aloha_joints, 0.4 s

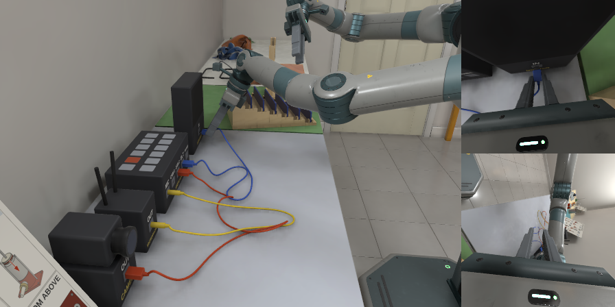R joints 72 56 -57 108 -57 65 -111, 566 -148 286, 0 84 -54, 38 50 78, 24. L joints 71 -5 -68 53 -143 78 55, 833 -84 49, 49 0 -87, 1 -100 0, 20. Torso joints 666. Base. Camera 617 1048 533, 12 -89 -44, -99 -13 0
[1.248, -0.096, -1.195, 0.917, -2.492, 1.367, 0.957, 0.15, 1.254, 0.978, -0.996, 1.889, -0.992, 1.143, -1.937, 0.18, 0.666, 0.000, 0.000, 0.000]

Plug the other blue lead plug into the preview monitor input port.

[1.268, -0.107, -1.223, 0.870, -2.461, 1.334, 0.948, 0.00, 1.255, 0.976, -0.997, 1.885, -0.992, 1.145, -1.938, 0.18, 0.665, 0.000, 0.000, 0.000]
